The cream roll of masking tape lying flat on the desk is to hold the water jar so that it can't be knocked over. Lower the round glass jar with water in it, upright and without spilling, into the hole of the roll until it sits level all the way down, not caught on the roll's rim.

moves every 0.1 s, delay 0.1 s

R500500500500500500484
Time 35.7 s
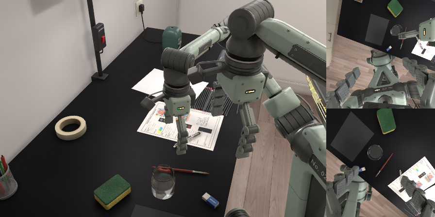C538 R512640401500600500476500597116e556592473 L537600362500600500476500597116e599565310

R500503499499499502500
R501507497497497506500
R501510496496495510500
R501511496495494513500
R500511496494494514500e505520522
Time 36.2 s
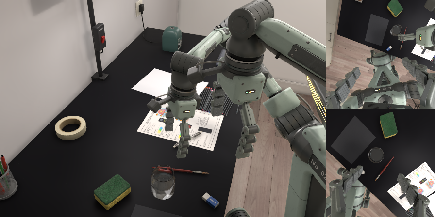C538 R512643400489599495471501596100e558594476 L537600362500600500476500597116e599565310

R500510496494494514500e504522522
R500510496494493513500
R500509495494493514500
R500510496494493514500
R500510496493493513500
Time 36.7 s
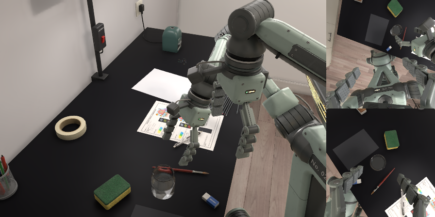C538 R512649397464591481458502591100e561605487 L537600362500600500476500597116e599565310

R500511496493494513500
R500512496494494514500
R499512496496495511500
R499510497497496507500
R500507498
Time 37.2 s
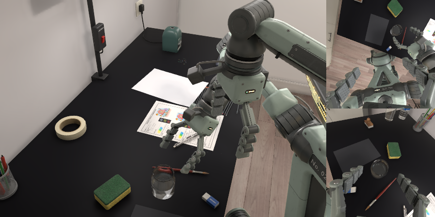C538 R512655395446578468448500586100e566617496 L537600362500600500476500597116e599565310

hold
R500500500500500500500
hold
hold
R498502500
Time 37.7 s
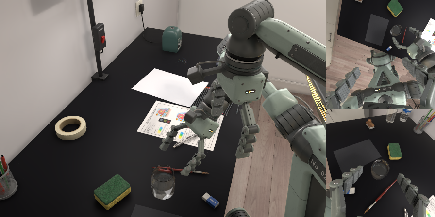C538 R512656395445577466447500585100e566619497 L537600362500600500476500597116e599565310

R497507498
R494514496e496497496
R489522493e492497494
R487525492e489499493
R488526492e488500493
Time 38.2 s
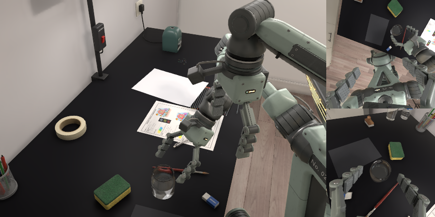C538 R508664392446577466447500585100e564618496 L537600362500600500476500597116e599565310

R490523494
R491518495
R494513496
R496508498
R498504499
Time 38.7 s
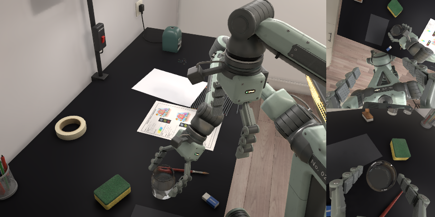C538 R503674389446577466447500585100e558619492 L537600362500600500476500597116e599565310

hold
hold
R500499500500500500460
R500499500500500500460
R500500500500500500460
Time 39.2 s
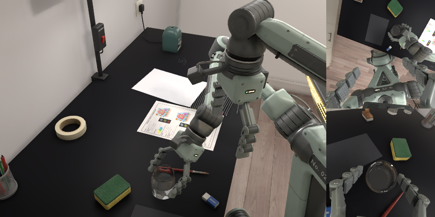C538 R503675389446577466447500585100e558619492 L537600362500600500476500597116e599565310

R500500500500500500460
R500500500500500500465
hold
hold
hold
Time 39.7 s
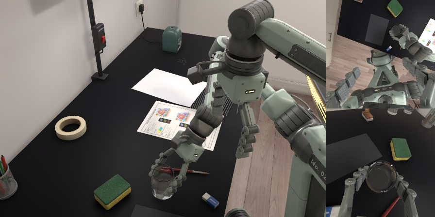C538 R503675389446577466447500585071e558619492 L537600362500600500476500597116e599565310

hold
R500497500
R500492500
R498483501
R496475503500501500500
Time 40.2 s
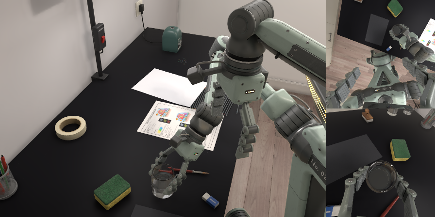C538 R503672389446577466447500585071e558618492 L537600362500600500476500597116e599565310

R488471510500503500500e507493502
R477472517500505501500e507495503
R468479525500508501500e505500504
R462486530500510500500e503504504
R458493534500511500500e501504502
